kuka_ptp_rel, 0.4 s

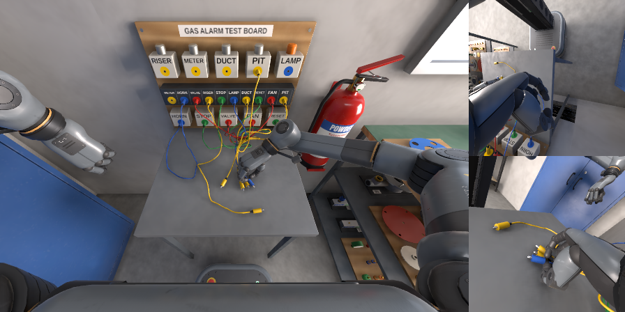R joints 60 59 -80 91 -45 60 88, 445 -49 770, -12 19 -97, -37 90 22, 1, tips 17 34 108, 25 59 109, 6 44 75, -13 40 67. L joints 82 127 -82 125 -66 70 56, 408 372 955, 62 30 -73, 44 63 64, 6, tips 18 -30 108, 25 -62 109, 6 -44 75, -13 -40 67. Torso joints 530. Base. Head 0 50. Camera 127 0 1281, 65 0 -76, 0 -100 0

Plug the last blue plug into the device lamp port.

R: GRIP(0.0)
R: SET_thumb({thumb_x 1.3, thumb_y 5.3, thumb_z -4.0})
R: SET_index({index_x -0.9, index_y -6.6, index_z -4.2})
R: SET_middle({middle_x 0.0, middle_y 0.0, middle_z -2.8})
R: SET_ring({ring_x 0.1, ring_y 0.6, ring_z -2.0})
L: GRIP(6.7)
